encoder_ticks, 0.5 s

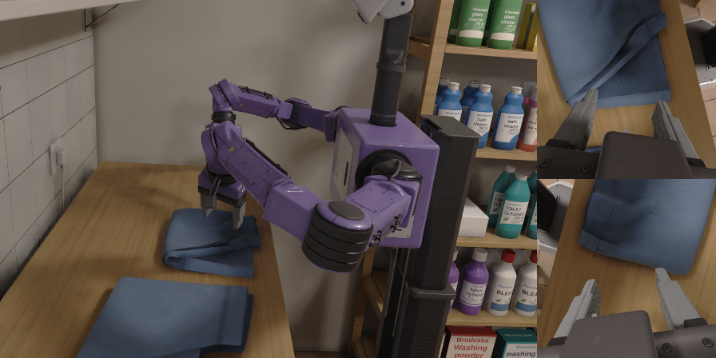R joints 76 66 117 117 -37 -107 -34, 429 -185 1015, -6 40 -91, 87 47 15, 66. L joints 93 65 98 124 -42 -93 -26, 409 139 1014, -1 -41 -91, -92 36 -15, 66. Torso joints 725. Base. Camera 362 1209 1492, -4 -94 -34, -100 2 8
2913,2793,3374,3380,1630,827,1666,66,3108,2785,3163,3458,1567,993,1748,66,725,0,0,2048

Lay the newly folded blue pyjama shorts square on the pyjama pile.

3066,2697,3258,3328,1627,702,2012,72,3236,2708,3076,3388,1614,841,2061,72,725,0,0,2048
